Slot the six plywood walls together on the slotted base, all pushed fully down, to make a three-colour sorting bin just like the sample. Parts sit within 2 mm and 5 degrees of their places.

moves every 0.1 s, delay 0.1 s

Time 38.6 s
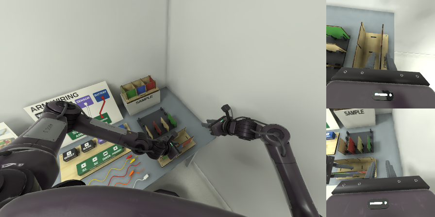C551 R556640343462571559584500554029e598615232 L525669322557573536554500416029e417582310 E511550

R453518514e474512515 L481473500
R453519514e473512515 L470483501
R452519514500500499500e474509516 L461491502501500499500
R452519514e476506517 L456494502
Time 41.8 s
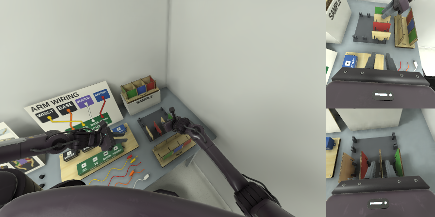C551 R505670363462572558584500554029e574620256 L450653327561569539554500416029e373553256 E511550

R499505501
R500500499
hold
R501499499500500500471
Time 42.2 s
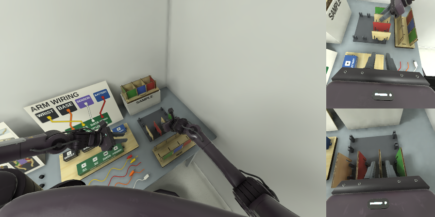C551 R504673365462572558584500554029e573619258 L450652327561569539554500416029e373553255 E511550

hold
hold
hold
hold
hold
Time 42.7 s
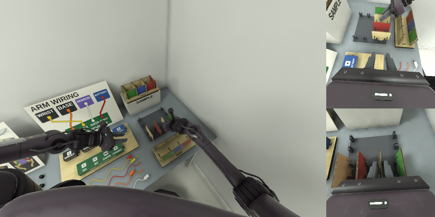C551 R504673365462572558584500554012e573619258 L450652327561569539554500416029e373553255 E511550

hold
hold
R501490499
R501480499
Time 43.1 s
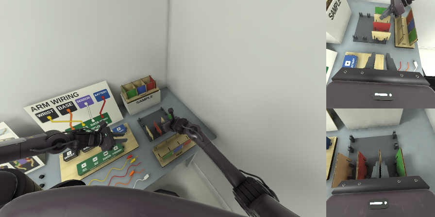C551 R504673365462572558584500554003e573619258 L450652327561569539554500416029e373553256 E511550

R501470498
R502464497
R505462493e503500497
R509466486e505502491
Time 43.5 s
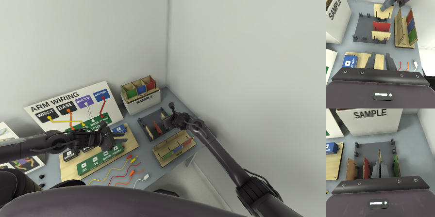C551 R505659364462572559584500554003e575618259 L450652327561569539554500416029e373553255 E511550

R516477477e511504483
R521488469
R524495464
R526499462
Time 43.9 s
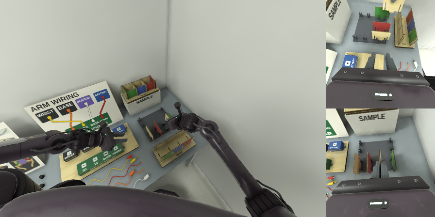C551 R512650354462572559584500554003e581620251 L450653327561569539554500416029e373553256 E511550

R524500464
R520501469e517498471
R516505475
R513509480
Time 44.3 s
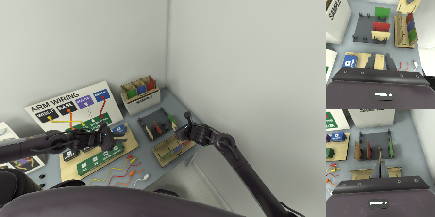C550 R521651340462572558584500554003e590620237 L450652328561569539554500416029e373553256 E511550

R509510488
R504510494
R502507498
hold
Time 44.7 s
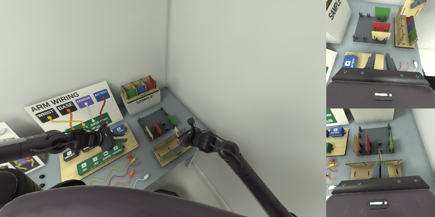C550 R524655335462572558584500554003e594618230 L450653328561569539554500416029e373553256 E511550

hold
hold
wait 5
R500504498
R500510498
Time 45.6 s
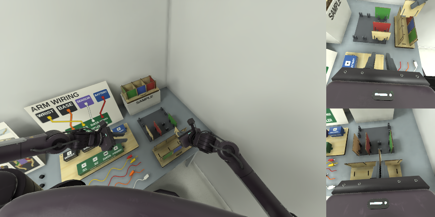C550 R524655335462572558584500554003e594618230 L450653328561569539554500416029e373553256 E511550

R500515498
R501517499
R501516500
R502513500
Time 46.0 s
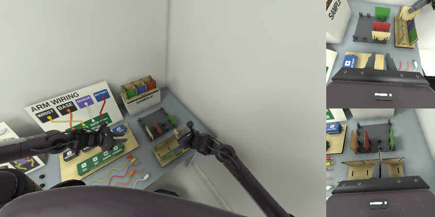C550 R524662335462572558584500554003e594618229 L450653328561569539554500416029e373553256 E511550

R502507500
R502503499e497502498
R502501499500501500500
R502503500
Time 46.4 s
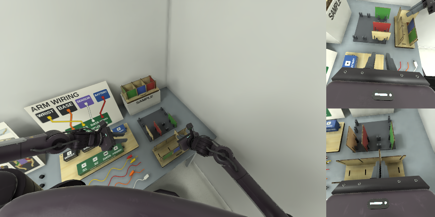C550 R525666335462572558584500554003e594619229 L450653328561569539554500416029e373553256 E511550

R501508499
R500513499
R500515498
R500513498
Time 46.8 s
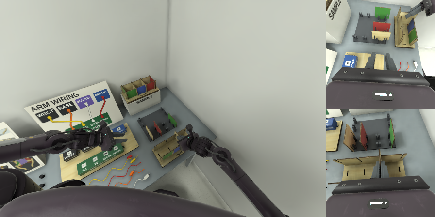C550 R525669336463572558584500554003e593619229 L450653328561569539554500416029e373553256 E511550

R501510498
R500507499
hold
hold
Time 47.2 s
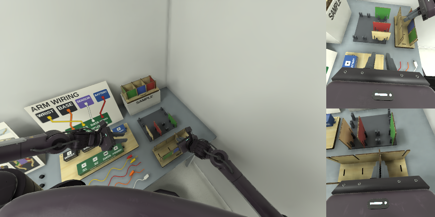C550 R525674336462572559584500554003e592619229 L450652328561569539554500416029e373553256 E511550

hold
R501502499500500500526
hold
hold
R500501499
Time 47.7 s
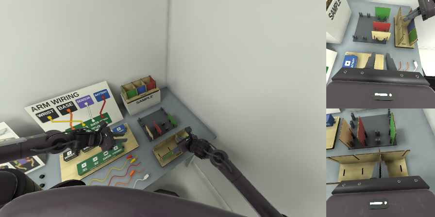C550 R525674336463572559584500554008e593619229 L450653328561569539554500416029e373553256 E511550

hold
hold
hold
hold
